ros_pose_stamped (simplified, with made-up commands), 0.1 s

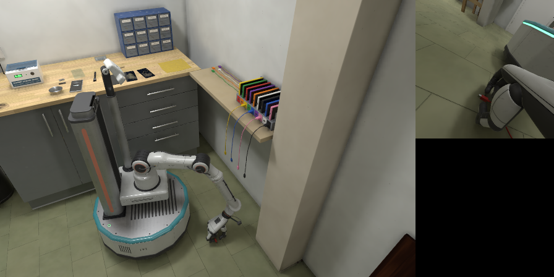R 471 -243 12, -2 -15 -99, -97 -22 5, 16, tips 24 40 154, 24 93 157, 9 62 105, -14 57 94, -30 56 84. Base. Camera 238 -1279 1728, 13 78 -61, 98 -18 -1
pose: {position: {x: 0.4711, y: -0.2427, z: 0.0115}, orientation: {x: 0.779, y: -0.623, z: 0.038, w: 0.064}}
gripper: {position: 0.0160}
thumb: {thumb_x: 0.0238, thumb_y: 0.0404, thumb_z: 0.1544}
index: {index_x: 0.0241, index_y: 0.0934, index_z: 0.1568}
middle: {middle_x: 0.0086, middle_y: 0.0620, middle_z: 0.1052}
ring: {ring_x: -0.0140, ring_y: 0.0570, ring_z: 0.0938}
little: {little_x: -0.0302, little_y: 0.0559, little_z: 0.0843}
base: {forward: 0.0000, left: 0.0000, turn_left: 0.000}

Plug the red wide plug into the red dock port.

pose: {position: {x: 0.4686, y: -0.2420, z: 0.0070}, orientation: {x: 0.779, y: -0.623, z: 0.038, w: 0.064}}
gripper: {position: 0.0156}
thumb: {thumb_x: 0.0238, thumb_y: 0.0406, thumb_z: 0.1543}
index: {index_x: 0.0240, index_y: 0.0932, index_z: 0.1559}
middle: {middle_x: 0.0083, middle_y: 0.0619, middle_z: 0.1052}
ring: {ring_x: -0.0140, ring_y: 0.0569, ring_z: 0.0937}
little: {little_x: -0.0304, little_y: 0.0560, little_z: 0.0840}
base: {forward: -0.0001, left: 0.0000, turn_left: 0.000}
